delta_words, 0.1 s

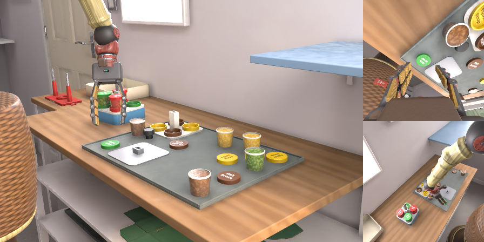R -246 367 1268, 2 91 -40, 100 0 4, 72. Base. Camera 1259, -1 29 96, 100 4 0

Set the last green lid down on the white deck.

R right 1 down 28 near 12 tipaway 0 B500500500
